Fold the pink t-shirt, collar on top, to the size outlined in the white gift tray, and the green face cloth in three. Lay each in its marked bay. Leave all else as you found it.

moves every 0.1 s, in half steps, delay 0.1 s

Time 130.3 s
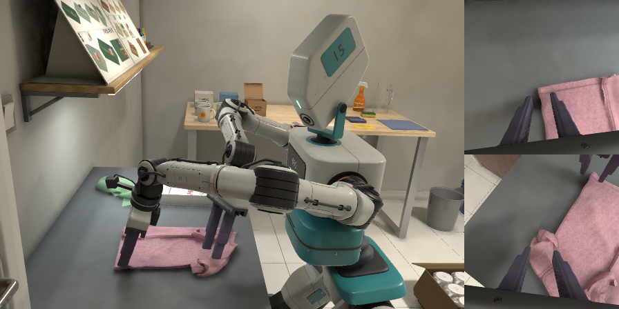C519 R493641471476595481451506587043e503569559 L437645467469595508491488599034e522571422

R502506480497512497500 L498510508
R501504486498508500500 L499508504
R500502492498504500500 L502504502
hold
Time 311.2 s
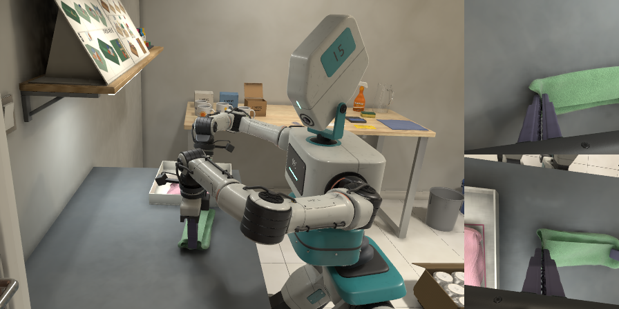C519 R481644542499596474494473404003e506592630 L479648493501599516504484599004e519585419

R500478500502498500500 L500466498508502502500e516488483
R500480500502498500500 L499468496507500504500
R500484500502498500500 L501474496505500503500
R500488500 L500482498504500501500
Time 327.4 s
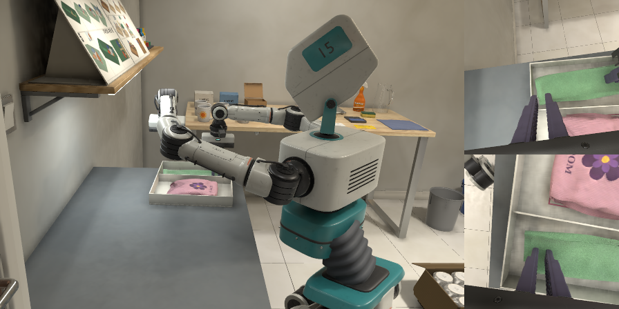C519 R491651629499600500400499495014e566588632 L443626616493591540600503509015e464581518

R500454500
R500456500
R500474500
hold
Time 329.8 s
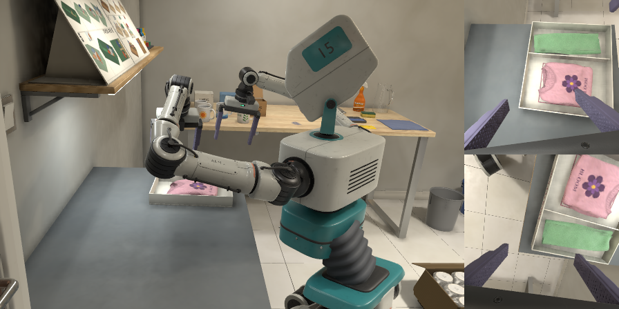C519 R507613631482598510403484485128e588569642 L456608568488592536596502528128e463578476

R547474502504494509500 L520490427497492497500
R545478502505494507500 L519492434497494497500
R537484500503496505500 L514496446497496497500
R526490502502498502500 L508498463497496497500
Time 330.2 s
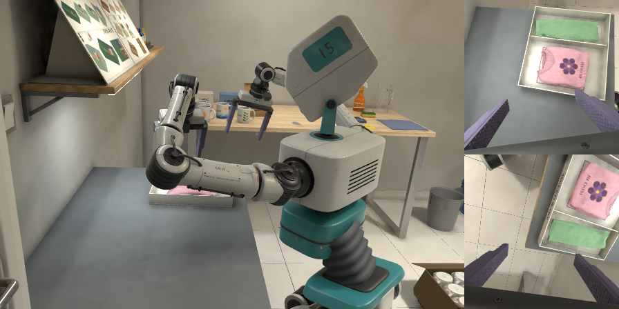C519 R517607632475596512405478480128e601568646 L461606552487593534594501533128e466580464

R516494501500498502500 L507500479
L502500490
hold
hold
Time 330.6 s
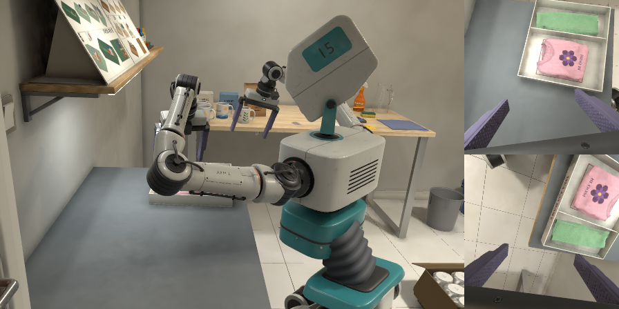C519 R521606632473595512405476478128e605568648 L462606547488594532594500535128e467581461

hold
L503504507498500500460
L503510513496502499460
R500500500 L505518526494506499460
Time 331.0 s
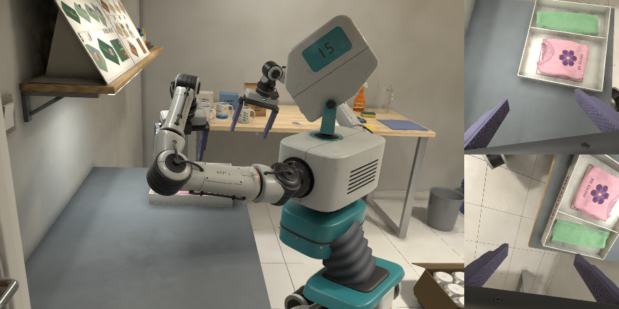C519 R521606632473596512405476478128e605568648 L462606547488594532594500535128e467581461

L508524537492508498500
L511530543490510498500
L512536546488510497460
L512542546488510497460
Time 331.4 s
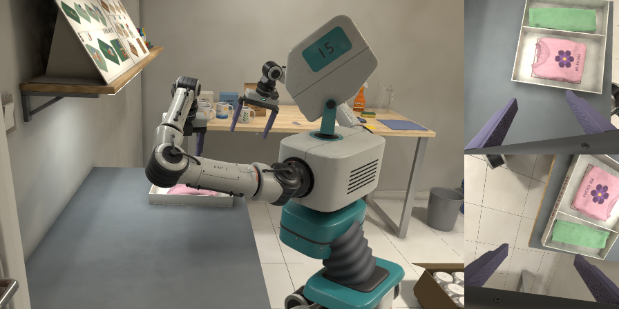C519 R521606632473596512405476478128e605568648 L464611554491596527596501529088e464579469

L511544543488512497463e491492549
L509544541491512496500e494494548
L510544539490512498500
L510546537488510497500
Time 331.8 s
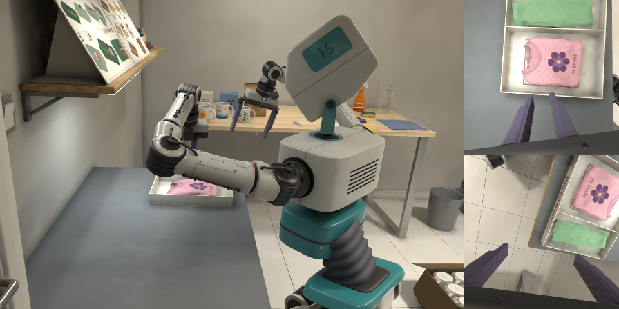C519 R521606632473596512405476478128e605568648 L466620564496598518598500521030e462578481

L509548535488510497500
L509552535488510497500
L507554532490510500500
L505556524492508500500
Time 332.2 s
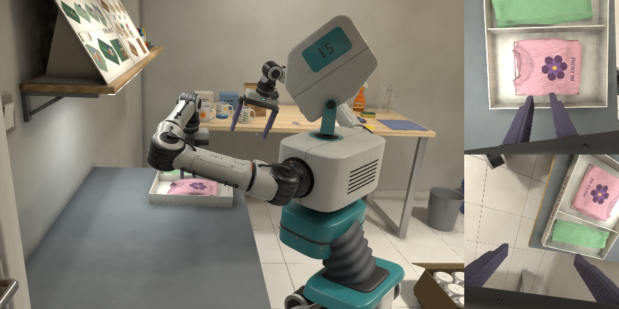C519 R521606632473596512405476478128e605568647 L468631572499600509599500513030e461579493

L503556515492508500500
L501552506e497514512
L502546502e498512502
L500532500
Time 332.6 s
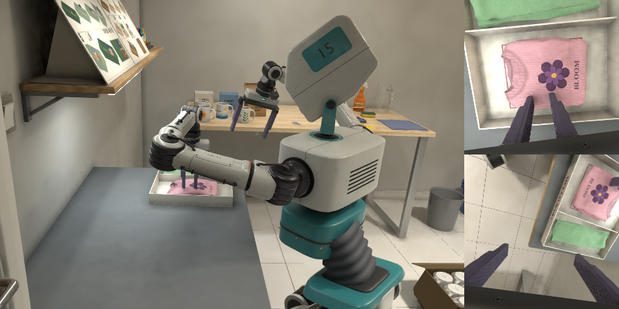C519 R521606632473596512405476478128e605568648 L469643576500600503600500508030e460583499

L500520500
L500510500
hold
hold
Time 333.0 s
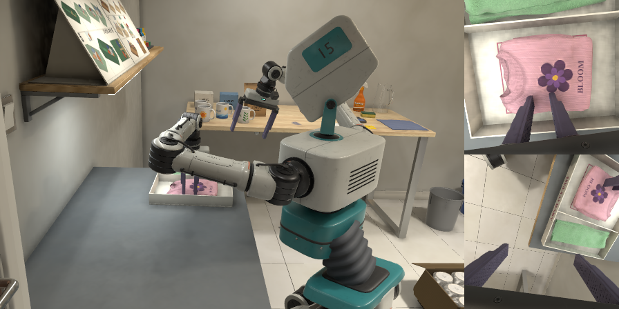C519 R521606632473596512405476478128e605568648 L469648576499600503600500508030e460585499

L500482500
L500462498
L500452498
L500456500
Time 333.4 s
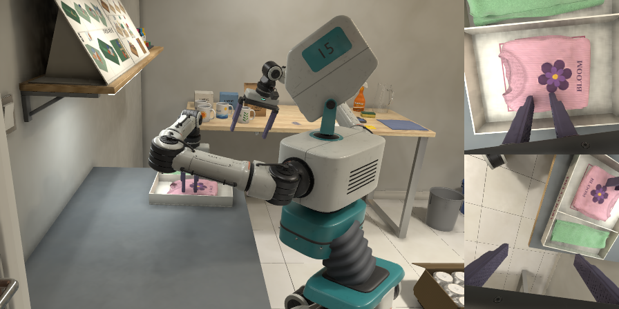C519 R521606632473596512405476478128e605568648 L469644575499600503600500508030e460583499

L500474500
hold
L500498500
hold
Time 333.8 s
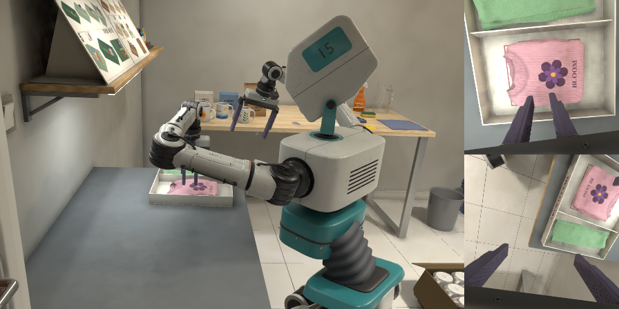C519 R521606632473596512405476478128e605568648 L469638575499600503600500508030e460581499

L500498500500500500540
L499490496502498498540
L498476491504496499540
L496456483508494502540
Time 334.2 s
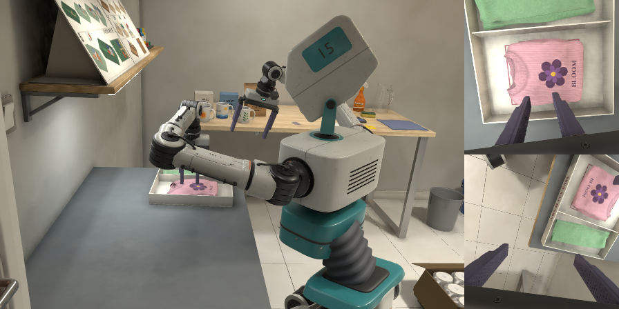C519 R521606632473596512405476478128e605568648 L469637575500600505600500509053e460581498

L493442476510492502540e503480458
L491438467512492501540e505480448
L492440463512490501540
L491444459514488503529
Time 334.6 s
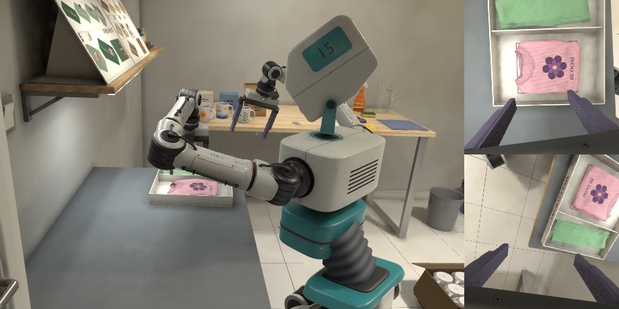C519 R521606632473596512405476478128e605568648 L467624569498599513599500515110e461577490

L489446457514488503500
L488450450514486503500
L487456446514484503500
L486460444516484503500
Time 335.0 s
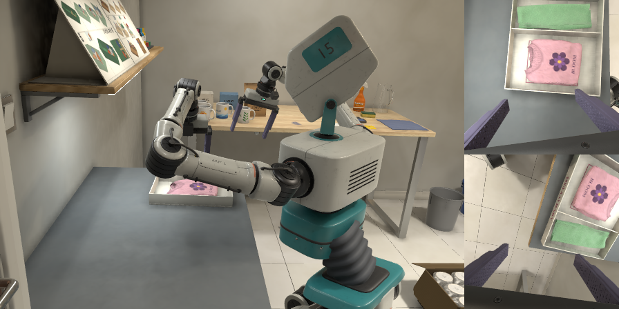C519 R521606632473596512405476478128e605568648 L465613559493597523597501525128e463577476

L486466444514486503500
L488476454510488502500
L492484470506492501500
L495492485
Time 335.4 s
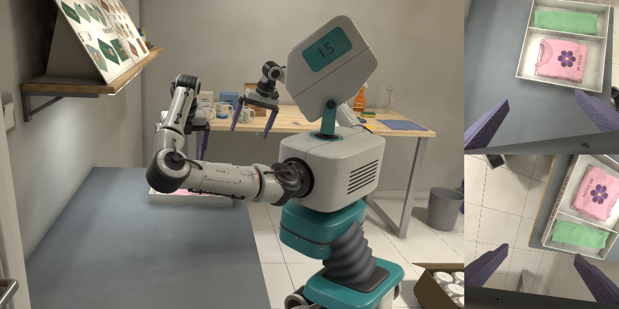C519 R521606632473596512405476478128e605568648 L462606548488594532594500534128e466581463

hold
L500502500500500500500
hold
L500500500
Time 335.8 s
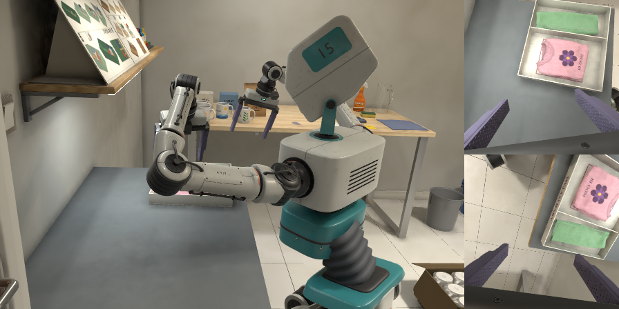C519 R521606632473596512405476478128e605568648 L462606547488594532594500535128e467582461

hold
hold
hold
hold
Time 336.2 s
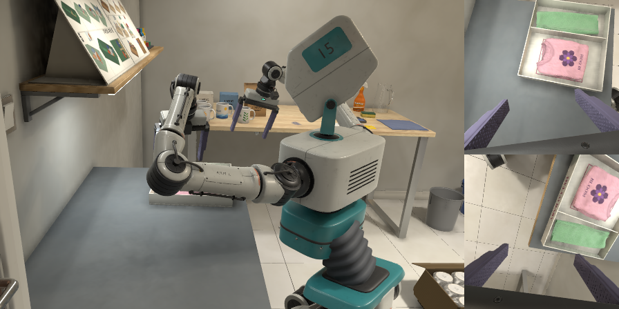C519 R521606632473596512405476478128e605568647 L462606547488594532594500535128e467582461

hold
hold
hold
hold
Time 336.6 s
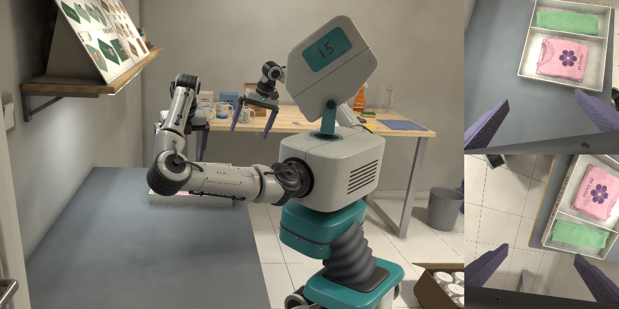C519 R521606632473596512405476478128e605568647 L462606547488594532594500535128e467582461

done
